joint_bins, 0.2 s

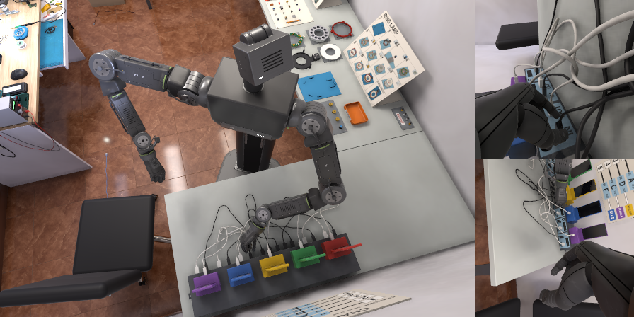R joints 1 101 -54 128 142 7 -112, 337 -341 966, 39 -18 -90, 42 91 0, 15, tips 13 20 105, 13 59 105, 6 37 62, -8 34 55, -18 33 50. L joints 30 37 -81 91 150 43 -148, 495 136 819, 63 39 -67, -53 85 0, 10, tips 13 -23 105, 13 -56 106, 5 -37 62, -8 -34 55, -18 -33 50. Torso joints 857. Base. Camera 585 119 2103, -36 -12 -93, -30 95 -1

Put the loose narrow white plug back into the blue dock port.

128 128 128 128 128 128 128 49 128 128 128 128 128 128 128 128 128 128 128 128 128 128 128 128 128 128 128 128 128 128 12 128 124 128 128 133 128 128 128 128 128 128 128 128 128 128 128 128 128 128
